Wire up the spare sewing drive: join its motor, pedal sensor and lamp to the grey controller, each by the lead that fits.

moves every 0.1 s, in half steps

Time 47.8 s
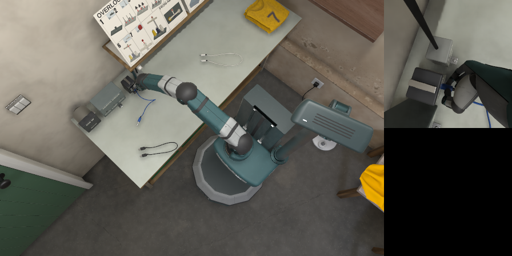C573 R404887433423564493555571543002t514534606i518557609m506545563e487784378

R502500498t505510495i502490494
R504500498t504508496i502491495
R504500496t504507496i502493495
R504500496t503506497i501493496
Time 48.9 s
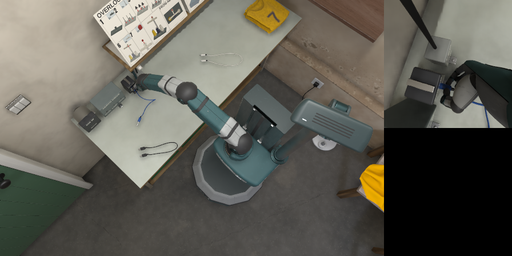C573 R405887433423564493555571543003t516533607i519557609m506545563e488782378

Rt500496500i500503500
Rt500495500i500505500
Rt500492500i499510499m500499505
Rt501496500i499508499m500499506
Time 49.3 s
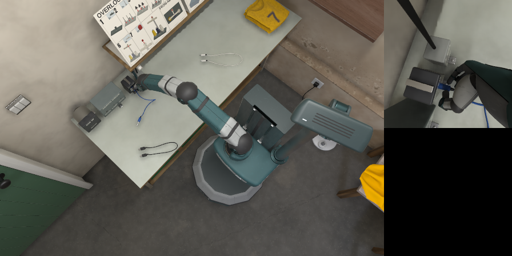C573 R405887432423564493555571543013t516526607i518565608m506544565e488782377

Rt501499499i499504499m500500506
Rm500500506
R502496500m500500505
R508490503m500499504
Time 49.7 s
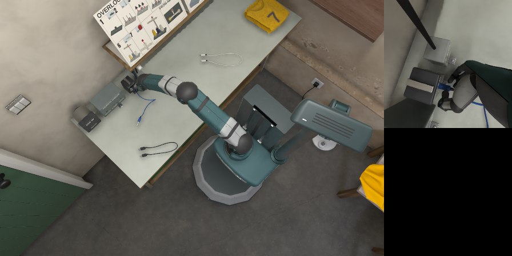C573 R405886433423564493555571543014t517527606i518567608m506544572e488782377

R518480501500502500500
R526472496m500500501
R537460489500502500500
R544452481500500500500t500499500i500501500
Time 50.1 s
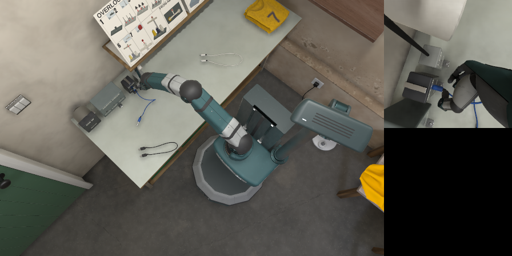C573 R412879431423564495556571543014t517527606i518567608m506544574e492775376

R544452471504490498500
R541456463508478497500
R531462456512466495500
R524468454517454493500
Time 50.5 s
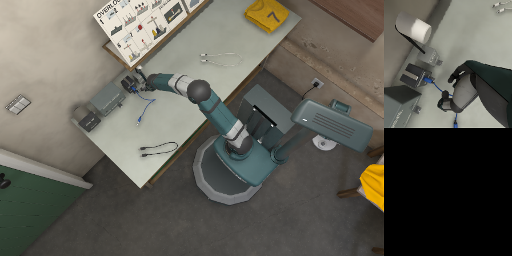C573 R420870422427566485547566559015t517526606i517568608m506544574e500763370

R515474455521446492500
R509478455523440492500
R510480453527436490500
R510480453527436490500
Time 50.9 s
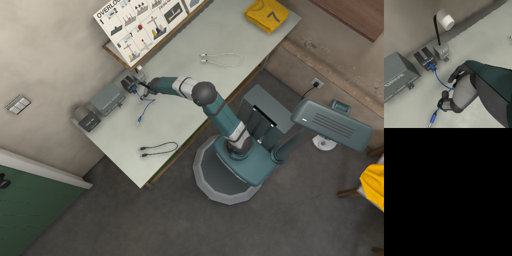C573 R424865412443576468517550585015t517526606i517568608m506544574e505756364

R506484452527438490500
R501490456529438490500
R497502462529438490500
R491514465531438490500
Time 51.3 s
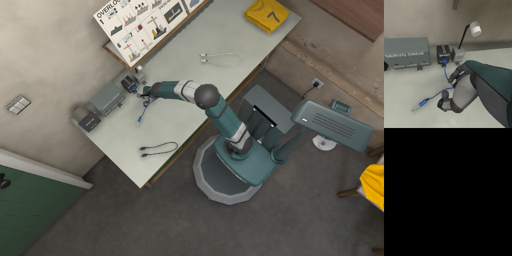C573 R425865403466587464477530593015t517526606i517568608m506544574e508753360

R484528473531438490500
R478540478531440490500
R475546480531440490500
R475546480533440490500
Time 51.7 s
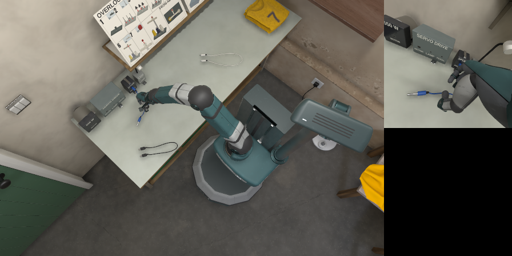C573 R421874399488596476438512577015t517526606i517568608m506544574e502757360

R475546480535440491500
R477546480533444490500
R479542482531450492500
R483534485527458494500
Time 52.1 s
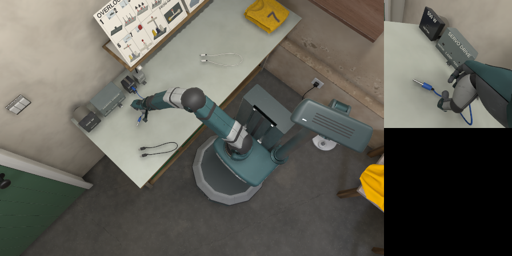C573 R417884396501600498412502548015t517526606i517568608m506544574e495763361

R489524489518470495500
R493516491512480497500
hold
R498502498
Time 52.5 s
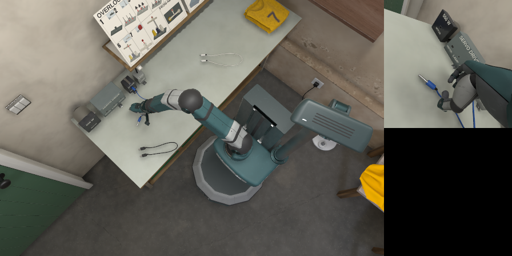C573 R416887395503600506407501536015t517526606i517568608m506544574e492765361

hold
hold
R498504496500498500500
R497510490
R495520484500496502500
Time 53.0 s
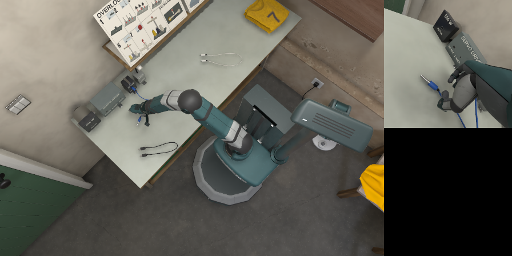C573 R415888394503600506406500535015t517526606i517568608m506544574e491766361

R493526481
R495530484500496500500
R495528488
R498522494
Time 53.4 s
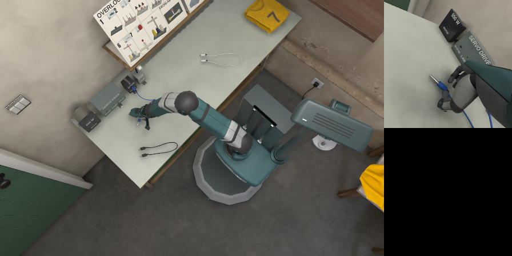C573 R414895391502600506406500533015t517526606i517568608m506544574e488769360

R500518498
R500514500
R498510500t500505500i500495500
hold
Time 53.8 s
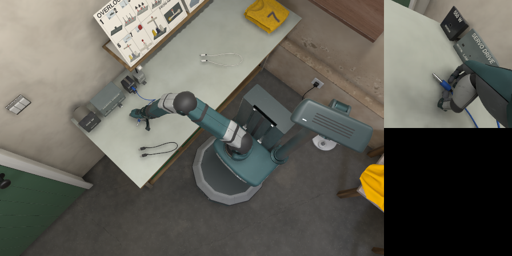C573 R414897391502600506406500533012t517528606i517566608m506544574e486771361

Ri500495500
Ri501495500
Ri501495500
Rt501502500i501495500
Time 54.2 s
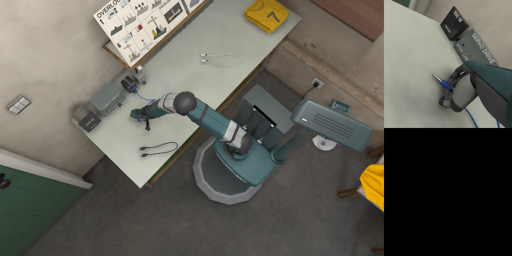C573 R414897391502600506406500533006t517531606i519559608m506544574e486772361

Rt500503500i500495500
Rt500504500i500498500
Rt500499500
Rt500499499i500500499m500500499
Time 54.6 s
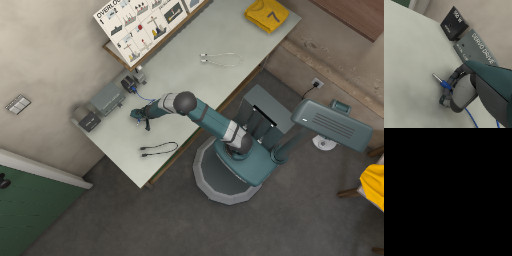C573 R414897391502600506406500533004t517532607i518558608m506544574e486771361

Rm500500498
Rt500501499i500499499
Ri500499500
R502500500496506504500m500500499
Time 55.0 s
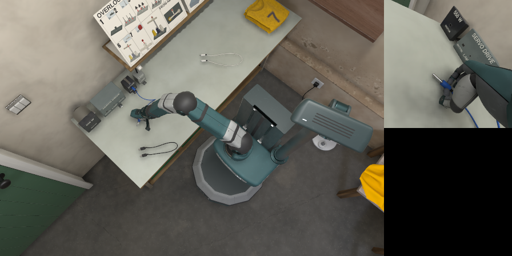C573 R414897391502600506406500534004t517532606i518558608m507544572e486772361

R502500500490516505500
R502500500481528509500
R502502502475540514500
R502502502472546520500
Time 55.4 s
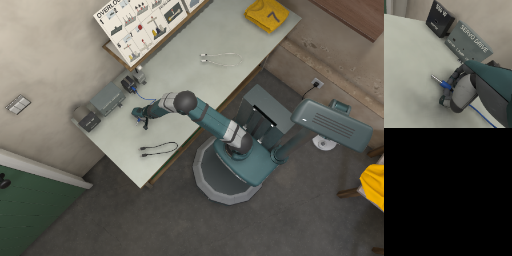C573 R414897390492599491417499556004t517532606i518558608m507544571e487771362

R502502500470546522500
R502502500472546526500
R502502500472544530500
R502502500473542532500
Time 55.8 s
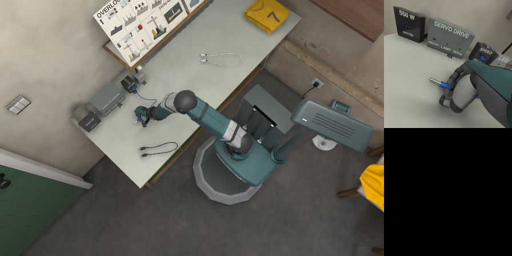C573 R413897390466591477441499581004t517532606i518558608m507544571e487772363

R502502500477536532500
R504504500484526527500
R502502500491516517500
R500502500495508510500
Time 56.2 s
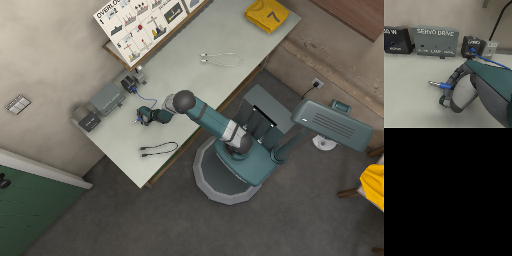C573 R413897389447581474456500590004t517532606i518558608m507544571e485775364

Rt500499500i500501500
Rt500498500i500502500
hold
hold
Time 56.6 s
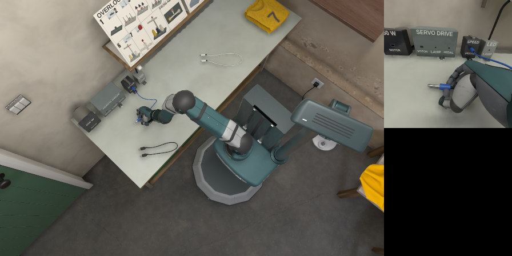C573 R413897390446580475457499590006t517531605i518559608m507544571e485775364

hold
hold
Rt500504501i500496500m500500503
hold
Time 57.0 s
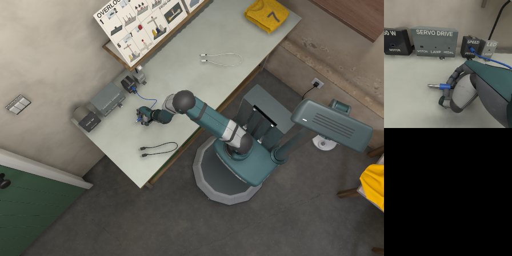C573 R413897390446580475457499590005t518532606i518559608m507543572e485775364

Rt500503501i500498500
Rt500503499i500497498m500500501
Rt500506497i501494497m500500497
Rt501508496i502491496
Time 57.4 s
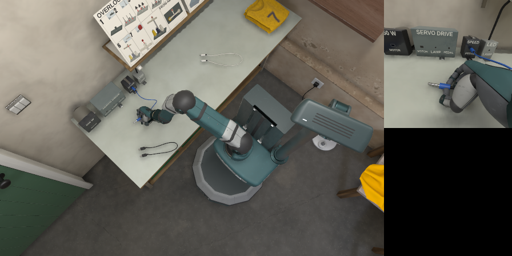C573 R413897389446580475457500590003t518533606i518558608m507543572e485775364

Rm500500497
Rm500500497
R500500500t500508496i501492496m500500497
R500496500m500500497
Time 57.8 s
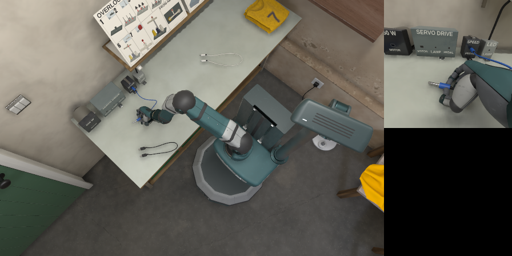C573 R413897389446580475457500590002t518533606i519557608m507544568e485775364

R500488500t500506497i501493497m500500497
R502476502t500504498i501496498m500500497
R507464509500502500500t500503498m500500497
R513454517500504500500i500496498m500501498
